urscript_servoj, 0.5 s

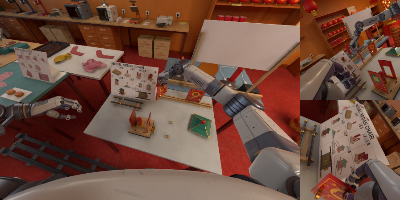R joints 64 28 -65 74 67 -58 -4, 674 -91 1019, 0 0 -100, 72 69 0, 2, tips 15 38 124, 24 55 125, 6 55 125, -10 42 58, -22 41 53. L joints -29 53 41 117 116 -72 -41, 371 350 1118, 10 -47 -87, -64 64 -42, 23, tips 15 -28 124, 24 -66 125, 6 -66 126, -10 -40 66, -21 -39 60. Torso joints 820. Base. Head 0 51. Camera 126 0 1525, 63 0 -78, 0 -100 0
servoj([1.1228, 0.4822, -1.1317, 1.2957, 1.1658, -1.0168, -0.0644]) # right
rq_move(249) # right
set_thumb([0.015, 0.038, 0.124]) # right
set_index([0.024, 0.055, 0.125]) # right
set_middle([0.006, 0.055, 0.125]) # right
set_ring([-0.010, 0.042, 0.058]) # right
set_little([-0.022, 0.041, 0.053]) # right
servoj([-0.5005, 0.9250, 0.7212, 2.0458, 2.0238, -1.2624, -0.7216]) # left
rq_move(193) # left
set_thumb([0.015, -0.028, 0.124]) # left
set_index([0.024, -0.066, 0.125]) # left
set_middle([0.006, -0.066, 0.126]) # left
set_ring([-0.010, -0.040, 0.066]) # left
set_little([-0.021, -0.039, 0.060]) # left
set_torso([0.820])
set_base([0.000, 0.000, 0.0000])
set_head([0.0014, 0.8947])

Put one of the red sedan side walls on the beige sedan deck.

servoj([1.1406, 0.4039, -1.0909, 1.2046, 1.5230, -1.2094, -0.7547]) # right
rq_move(255) # right
set_thumb([0.015, 0.045, 0.122]) # right
set_index([0.023, 0.050, 0.124]) # right
set_middle([0.006, 0.052, 0.124]) # right
set_little([-0.021, 0.040, 0.054]) # right
rq_move(191) # left
set_thumb([0.015, -0.027, 0.125]) # left
set_ring([-0.010, -0.041, 0.065]) # left
set_little([-0.021, -0.039, 0.059]) # left
